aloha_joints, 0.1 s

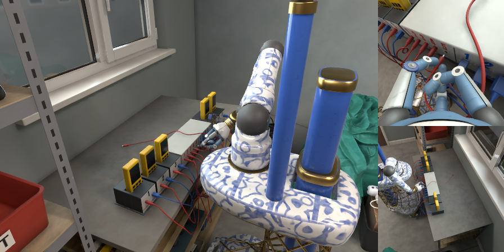R joints 90 55 22 123 45 45 -22, 333 -184 810, 59 59 -56, 17 -76 -63, 12, tips 0 -14 145, -18 -10 95, -4 6 144. Torso joints 529. Base. Camera -129 816 1501, 42 -78 -47, -89 -46 -4
[1.563, 0.959, 0.384, 2.140, 0.794, 0.781, -0.381, 0.08, 0.000, -0.014, 0.145, -0.018, -0.010, 0.095, -0.004, 0.006, 0.144, 0.529, 0.000, 0.000, 0.000]

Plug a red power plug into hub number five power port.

[1.573, 0.975, 0.396, 2.134, 0.801, 0.782, -0.401, 0.00, 0.000, -0.002, 0.140, -0.018, -0.010, 0.096, 0.002, -0.012, 0.136, 0.529, 0.000, 0.000, 0.000]
